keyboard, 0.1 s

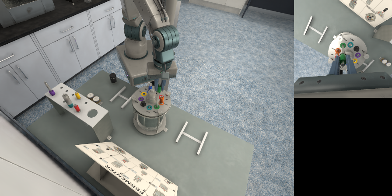R 67 473 452, 0 100 0, -99 0 -10, 17. Base. Camera 840, 2 77 64, 100 -3 0

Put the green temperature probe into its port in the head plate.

> f14 x17
